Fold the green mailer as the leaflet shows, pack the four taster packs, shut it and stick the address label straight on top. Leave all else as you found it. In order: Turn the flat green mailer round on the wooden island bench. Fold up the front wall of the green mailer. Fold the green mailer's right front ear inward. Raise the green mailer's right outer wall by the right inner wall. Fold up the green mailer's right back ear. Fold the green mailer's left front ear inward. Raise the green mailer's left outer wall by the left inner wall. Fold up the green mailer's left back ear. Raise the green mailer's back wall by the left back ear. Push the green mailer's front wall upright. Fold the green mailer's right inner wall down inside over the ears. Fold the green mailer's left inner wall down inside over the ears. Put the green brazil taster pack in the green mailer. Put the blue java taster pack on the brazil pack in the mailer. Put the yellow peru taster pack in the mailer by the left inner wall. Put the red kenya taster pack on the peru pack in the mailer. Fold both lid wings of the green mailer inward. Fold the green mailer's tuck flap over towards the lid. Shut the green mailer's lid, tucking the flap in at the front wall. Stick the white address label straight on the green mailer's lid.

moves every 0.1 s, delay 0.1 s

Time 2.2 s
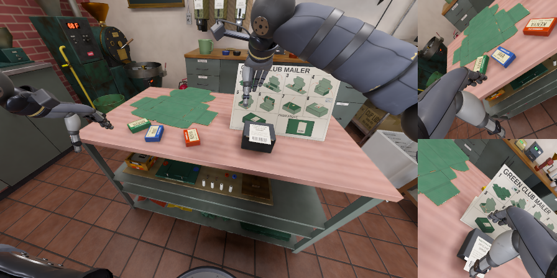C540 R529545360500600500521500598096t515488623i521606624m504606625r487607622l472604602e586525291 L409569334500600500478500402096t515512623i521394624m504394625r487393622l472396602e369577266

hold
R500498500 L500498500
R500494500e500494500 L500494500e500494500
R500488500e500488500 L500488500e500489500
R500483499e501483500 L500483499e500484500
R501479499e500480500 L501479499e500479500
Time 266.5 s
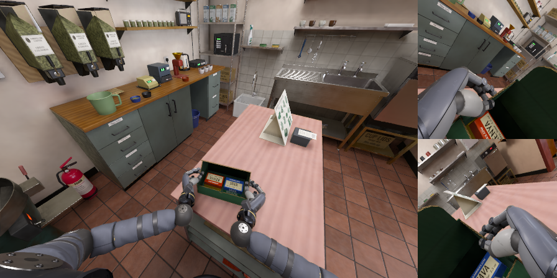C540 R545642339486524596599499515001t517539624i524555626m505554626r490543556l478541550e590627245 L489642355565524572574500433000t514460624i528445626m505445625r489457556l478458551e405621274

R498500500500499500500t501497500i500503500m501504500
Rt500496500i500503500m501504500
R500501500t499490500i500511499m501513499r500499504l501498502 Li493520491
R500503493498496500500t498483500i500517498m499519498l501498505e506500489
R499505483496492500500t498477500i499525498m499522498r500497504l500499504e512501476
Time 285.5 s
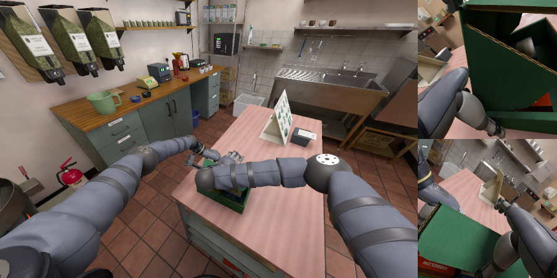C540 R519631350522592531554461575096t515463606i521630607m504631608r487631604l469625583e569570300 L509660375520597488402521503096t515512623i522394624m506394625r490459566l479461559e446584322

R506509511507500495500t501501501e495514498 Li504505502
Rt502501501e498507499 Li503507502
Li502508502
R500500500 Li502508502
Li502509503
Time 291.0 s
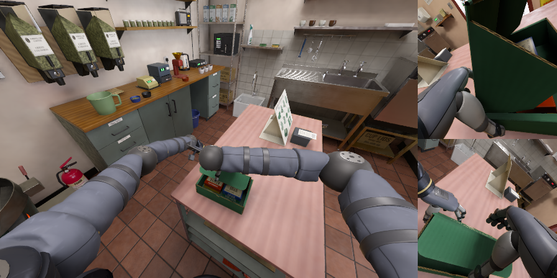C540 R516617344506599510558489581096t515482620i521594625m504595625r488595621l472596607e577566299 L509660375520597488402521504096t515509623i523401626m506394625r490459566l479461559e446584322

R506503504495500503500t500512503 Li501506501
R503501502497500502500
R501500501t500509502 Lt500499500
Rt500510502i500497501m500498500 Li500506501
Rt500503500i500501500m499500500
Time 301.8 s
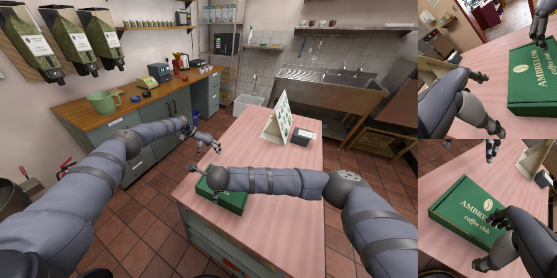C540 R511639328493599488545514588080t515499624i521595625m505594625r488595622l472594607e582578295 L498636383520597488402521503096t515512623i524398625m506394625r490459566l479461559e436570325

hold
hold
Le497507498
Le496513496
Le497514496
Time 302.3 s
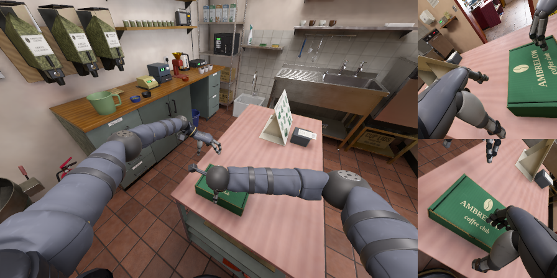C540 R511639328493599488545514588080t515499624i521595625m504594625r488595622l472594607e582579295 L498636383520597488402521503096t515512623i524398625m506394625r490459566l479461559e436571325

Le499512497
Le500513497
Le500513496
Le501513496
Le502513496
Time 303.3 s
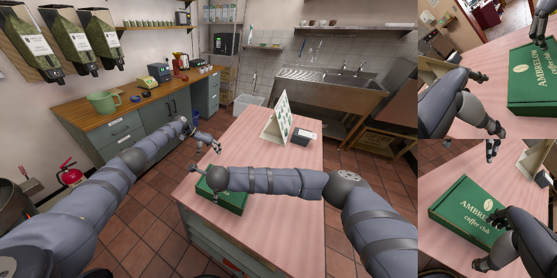C540 R511639328493599488545514588080t515499624i521595625m504594625r488595622l472594607e582579295 L498636383520597488402521503096t515512623i524398625m506394625r490459566l479461559e437585321

Le508511496
Le509510496
Le510509496
Le511508496
L500500500e512508496
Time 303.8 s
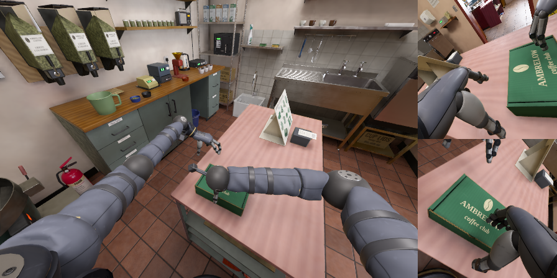C540 R511639328493599488545514588080t515499624i521595625m504594625r488595622l472594607e582579295 L498636383520597488402521503096t515512623i524398625m506394625r490459566l479461559e442591319

Le513507496
R502499500 L500500499e512507495
R511495500501498500500 L495498493500495501500e496522487
R523492499502496500500 L489495486500489503500e481536477
R535487498503495499500 L484494479500485504500
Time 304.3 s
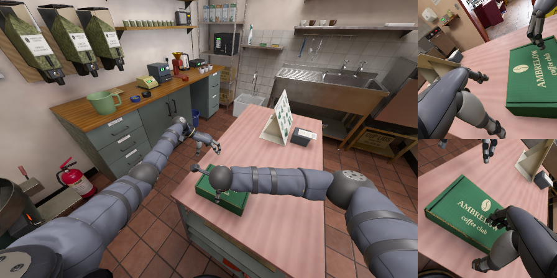C540 R514638328494599488543513589080t515499624i521595625m504594625r488595622l472594607e584578294 L497636381520597489402520498096t515512623i524398625m506394625r490459566l479461559e446597315

R544483498504493498500 L484492476500484503500
R549482498504492498500 L484492475500483503500
R551483498504492499500e548481470 L484492476500483504500
R550483498504492499500e546480466 L484492476500483504500
R549482498504492498500e542481463 L484492476500483503500
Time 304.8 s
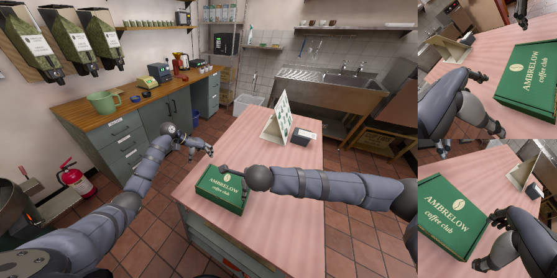C540 R539630327497600495531506595080t515499624i521595625m504594625r488595622l472594607e607570283 L488632369515599495406513468096t515512623i524398625m506394625r490459566l479461559e432615300

R543484499503493498500e535486464 L483492476499483503500
R534488499503495499500e525489470 L483492477499483504500
R520493499502497500500 L483493477499483504500
R508498500 L483494477499483504500
L483493478500483504500
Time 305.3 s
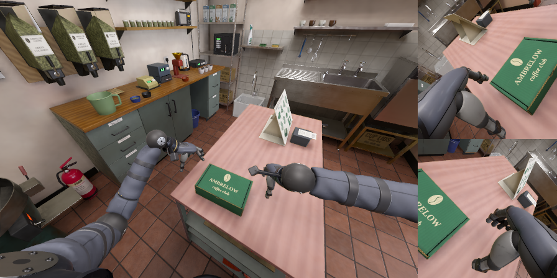C540 R557623327499600500522500598080t515499624i521595625m504594625r488595622l472594607e623563267 L478628357509600499421507439096t515512623i524398625m506394625r490459566l479461559e423623287

L483493478500483504500e504512479
L484493477499484504500e526519477
L485493477499484504500e538520478
L485493478499484504500e537516480
L485494480499485504500e532512484
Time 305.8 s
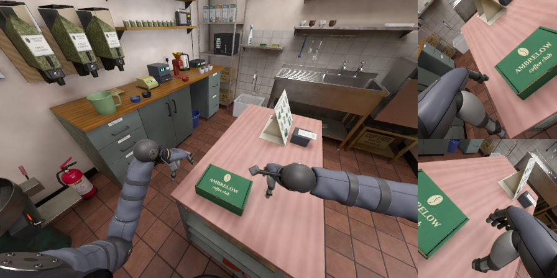C540 R557623327499600500522500598080t515499624i521595625m504594625r488595622l472594607e624563266 L469624344503600501444502417096t515512623i524398625m506394625r490459566l479461559e429631274

L490497487499490503500e520507490
L496499495e508502497
Le502500500
R500500500
hold
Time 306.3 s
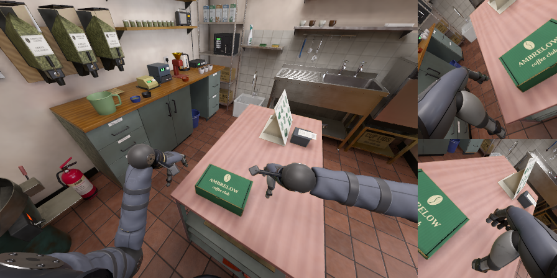C540 R557623327499600500522500598080t515499624i521595625m504594625r488595622l472594607e624563266 L465623340500600500454500411096t515512623i524398625m506394625r490459566l479461559e438634269

hold
B500500499
B499500494
B497500486
B494500476
L502499499 B492500468
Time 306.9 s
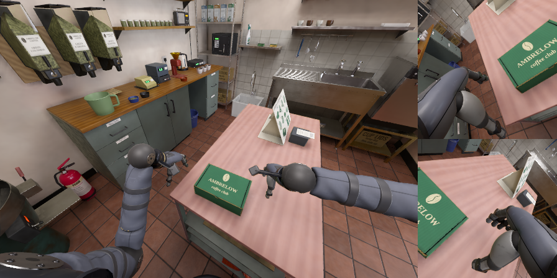C540 R557624327499600500522500598080t515499624i521595625m504594625r488595622l472594607e624563266 L466623340500600500454500411096t515512623i524398625m506394625r490459566l479461559e438634269

R501499498 B491500460
B489500453
B488501446
B486501439
R501500499 L501500499 B485501434
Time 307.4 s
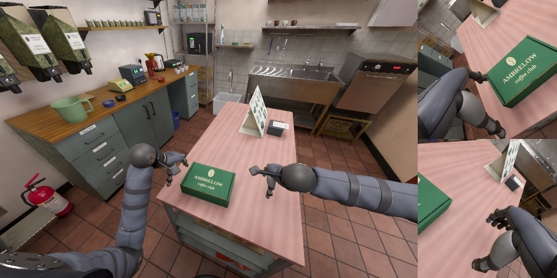C540 R557623327499600500522500598080t515499624i521595625m504594625r488595622l472594607e624563266 L466623340500600500454500411096t515512623i524398625m506394625r490459566l479461559e438634270

B483501430
B483501426
B482501422
B481502419
B480502417
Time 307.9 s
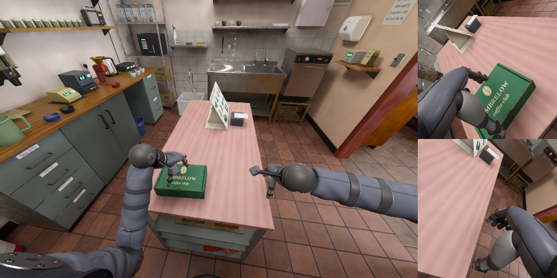C540 R557624327499600500522500598080t515499624i521595625m504594625r488595622l472594607e624563266 L466623340500600500454500411096t515512623i524398625m506394625r490459566l479461559e438634270

L500499499 B481502417
R500499499 B481502417
B481502418
B481502421
B482502424
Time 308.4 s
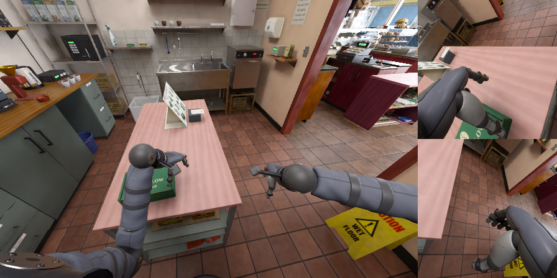C540 R557624327499600500522500598080t515499624i521595625m504594625r488595622l472594607e624563266 L466623340500600500454499411096t515512623i524398625m506394625r490459566l479461559e438634270

B483502427
B484501431
B485501437
B486501442
R499500500 L499500500 B488501448
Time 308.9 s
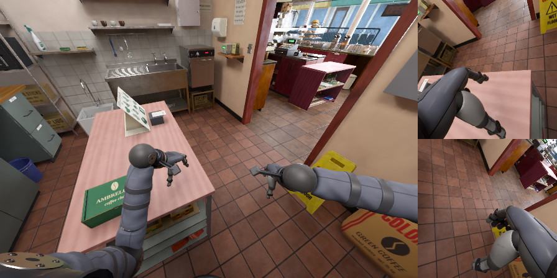C540 R557623327499600500522500598080t515499624i521595625m504594625r488595622l472594607e624563266 L466623340500600500454500411096t515512623i524398625m506394625r490459566l479461559e438634270

R499500500 B490501455
B492501463
B493501470
R499500501 L499500500 B495501478
L498500500 B497501487
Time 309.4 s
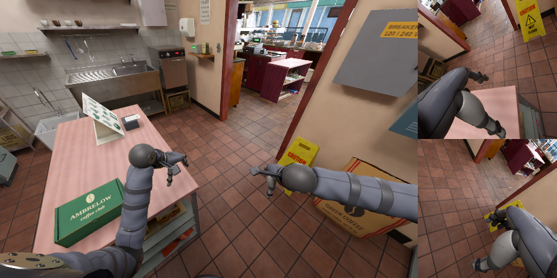C540 R557623327499600500522500598080t515499624i521595625m504594625r488595622l472594607e624563266 L466623340500600500454500411096t515512623i524398625m506394625r490459566l479461559e438634270

R498500501 B500501494
B508501491
B520500478
R502501502 B533499460
L504502504 B544498445
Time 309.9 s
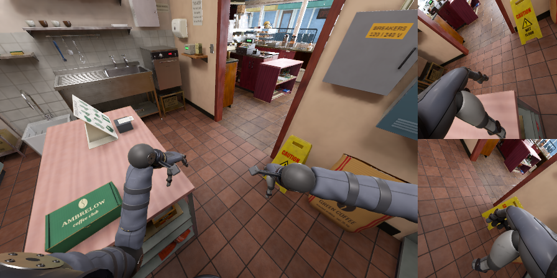C540 R557623328499600501522500598080t515499624i521595625m504594625r488595622l472594607e625563268 L466623340500600500454500411096t515512623i524398625m506394625r490459566l479461559e439634271

R505502502 B553497437
B559496430
L501500500 B563496426
B563495426
B561495429
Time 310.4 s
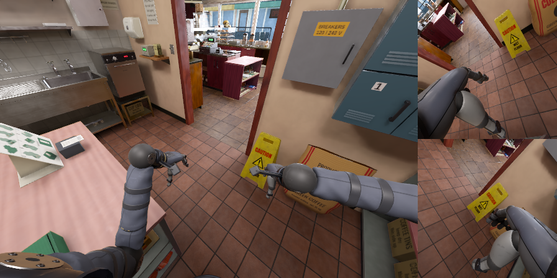C540 R557623327499600500522500598080t515499624i521595625m504594625r488595622l472594607e624563266 L466623340500600500454500411096t515512623i524398625m506394625r490459566l479461559e439634270

B556496436
B548497447
R499499498 B538497458
L498498497 B526498471
L498498497 B513499488
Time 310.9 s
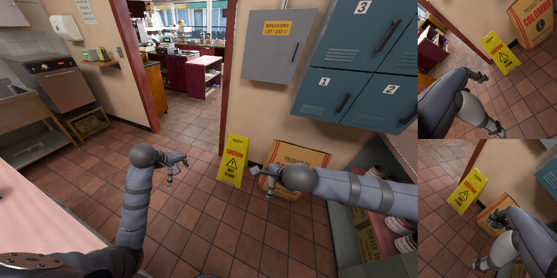C540 R557624327499600500522501598080t515499624i521595625m504594625r488595622l472594607e624563265 L466624339500600499454499411096t515512623i524398625m506394625r490459566l479461559e438634269

R497498498 L497498497 B505499501
B505499507
R498499499 B511499512
B517499517
B523499523
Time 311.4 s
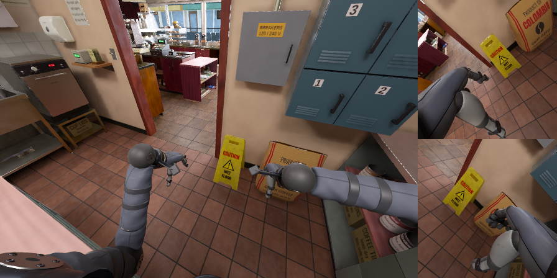C540 R557623328499600501522500598080t515499624i521595625m504594625r488595622l472594607e624563268 L466623340500600500454500411096t515512623i524398625m506394625r490459566l479461559e439634271

L500502502 B529500529
B534500536
R498500501 L498500500 B538500540
B543501544
B548502550
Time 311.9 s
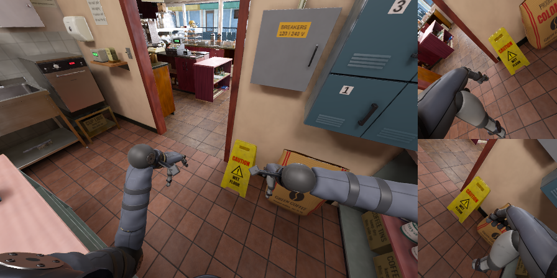C540 R557623327499600500522500598080t515499624i521595625m504594625r488595622l472594607e624563267 L466623340500600500454500411096t515512623i524398625m506394625r490459566l479461559e438634270

B552502553
B556503555
B560503560
R499500501500499499500 B563504563
R499500501 L499501501 B566504564
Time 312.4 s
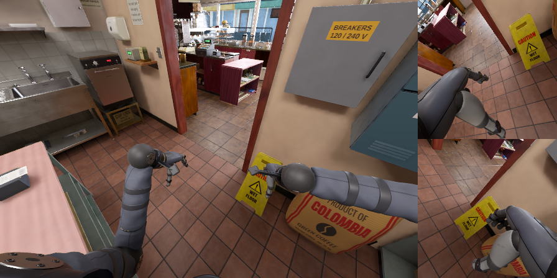C540 R556623327499600500522500598080t515499624i521595625m504594625r488595622l472594607e623563267 L465623340500600500454500411096t515512623i524398625m506394625r490459566l479461559e438634270

R499500501500500500500 B568505566
B570505567
B572505568
B574506568
L499500500 B575506570
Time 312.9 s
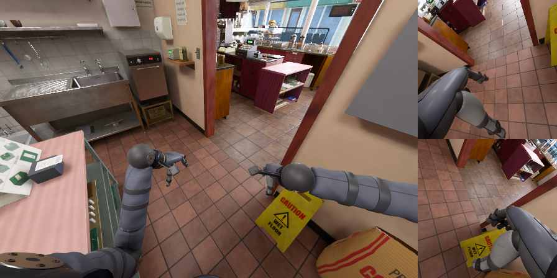C540 R556624328499600500521500598080t515499624i521595625m504594625r488595622l472594607e623563267 L465623340500600500454500411096t515512623i524398625m506394625r490459566l479461559e438634270

B575506568
B574506566
B574506566
B573505565
B572505564
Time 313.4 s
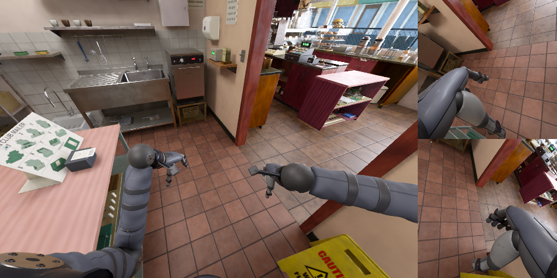C540 R556624327499600500521500598080t515499624i521595625m504594625r488595622l472594607e623563267 L465623339500600500454500411096t515512623i524398625m506394625r490459566l479461559e438634270

B570505564
B568505562
R498499499 B565505558
B563504555
B559504552
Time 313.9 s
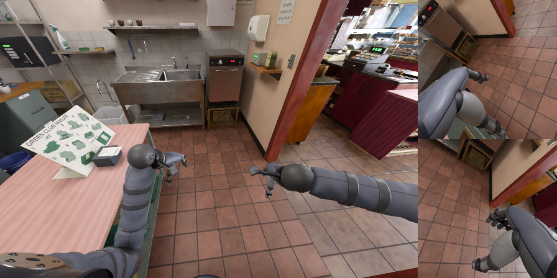C540 R556624327499600500521500598080t515499624i521595625m504594625r488595622l472594607e623563266 L465623339500600500454499411096t515512623i524398625m506394625r490459566l479461559e438634269

B556504550
B552503546
B547503539
R500499499 L500500499 B542502536
B538502531
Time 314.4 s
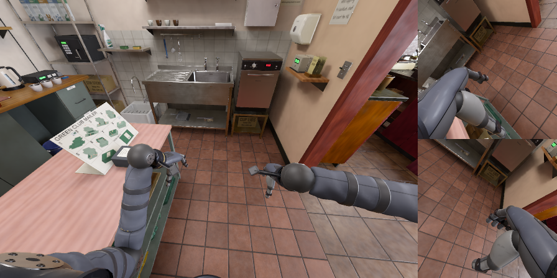C540 R556624327499600500521500598080t515499624i521595625m504594625r488595622l472594607e623563266 L465623339500600499454499411096t515512623i524398625m506394625r490459566l479461559e438634269

R501499498 B533502526
B528501521
L500499499 B523501515
L501499499 B517501511
B511501507
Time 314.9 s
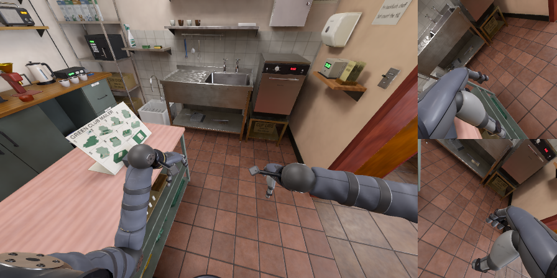C540 R557624327500600500521500598080t515499624i521595625m504594625r488595622l472594607e624563266 L466624339500600499454499411096t515512623i524398625m506394625r490459566l479461559e438634269

B506500503
R500499498
hold
hold
hold
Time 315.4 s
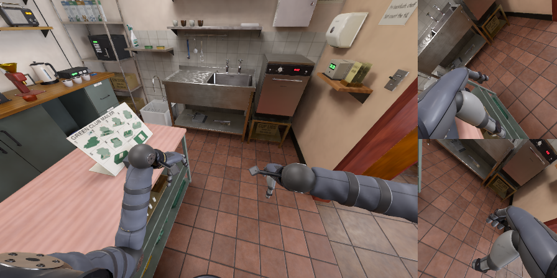C540 R557623327499600500521500598080t515499624i521595625m504594625r488595622l472594607e624563266 L466623340500600500454500411096t515512623i524398625m506394625r490459566l479461559e438634270

hold
hold
hold
hold
hold
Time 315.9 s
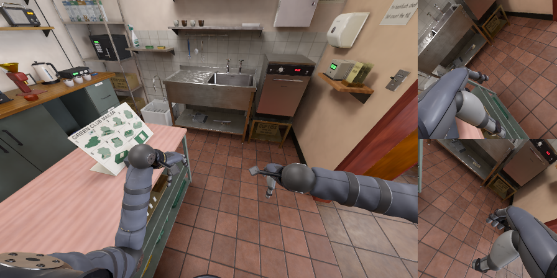C540 R557623327499600500521500598080t515499624i521595625m504594625r488595622l472594607e624563266 L466623340500600500454500411096t515512623i524398625m506394625r490459566l479461559e438634270

R500504500e500504500 L500504500e500504500
R500511500e500511500 L500511500e500511500
R500519500e500519500 L500519500e500518499
R500525500e500523500 L500525500e500522497
R500526500e500524500 L500526500e500523496
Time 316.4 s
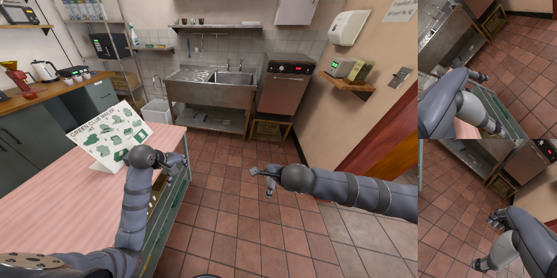C540 R557624327499600500521500598080t515499624i521595625m504594625r488595622l472594607e624562266 L466624340500600500454500411096t515512623i524398625m506394625r490459566l479461559e438633269

R500524500e500523500 L500523500e500522498
R500520500e500521500 L500520500e500521500
R500520500e500520500 L500520500e500521501
R500520500e500521500 L500521500e500521500
R500520500e500521500 L500520500e500521500
